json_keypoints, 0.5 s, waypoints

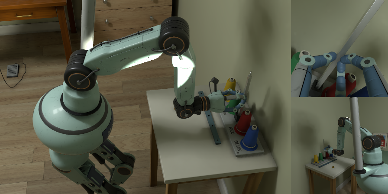R 586 148 151, 93 38 1, 38 -93 2, 6, tips 0 -15 145, 6 7 142, -5 7 142. Base. Camera 405 -953 1198, -14 69 -71, 98 20 0
{"arm": {"points": [475.0, 102.3, 149.6, 581.1, 159.8, 150.8, 590.9, 135.9, 151.4], "thumb": [0.0, -15.1, 145.1], "index": [5.7, 7.2, 142.3], "middle": [-5.0, 7.0, 142.3]}, "base": [0.0, 0.0, 0.000]}

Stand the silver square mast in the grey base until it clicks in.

{"arm": {"points": [474.8, 102.0, 135.1, 580.2, 161.2, 135.2, 591.7, 133.1, 135.9], "thumb": [0.0, 7.8, 131.2], "index": [-13.8, -8.0, 125.2], "middle": [14.4, -8.2, 124.6]}, "base": [0.2, 0.1, 0.000]}
